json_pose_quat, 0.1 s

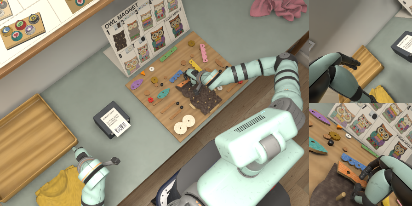R 459 -251 25, 9 12 -99, 98 -17 7, 3, tips 14 28 90, 15 50 91, 5 38 55. L 401 334 291, 0 0 -100, -100 0 0, 81, tips 13 10 103, 18 -89 104, 3 -90 105. Base. Camera 76 344 1431, 27 -27 -93, -67 -74 2
{"right": {"position": [0.459, -0.251, 0.025], "rotation": [0.019, -0.763, -0.642, -0.074], "gripper": 0.003, "thumb": [0.014, 0.028, 0.090], "index": [0.015, 0.050, 0.091], "middle": [0.005, 0.038, 0.055]}, "left": {"position": [0.401, 0.334, 0.291], "rotation": [0.001, 0.707, -0.707, -0.001], "gripper": 0.081, "thumb": [0.013, 0.010, 0.103], "index": [0.018, -0.089, 0.104], "middle": [0.003, -0.090, 0.105]}, "base": [0.000, 0.000, 0.000]}

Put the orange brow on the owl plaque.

{"right": {"position": [0.458, -0.252, 0.022], "rotation": [0.023, -0.766, -0.638, -0.079], "gripper": 0.000, "thumb": [0.014, 0.030, 0.089], "index": [0.015, 0.047, 0.090]}}
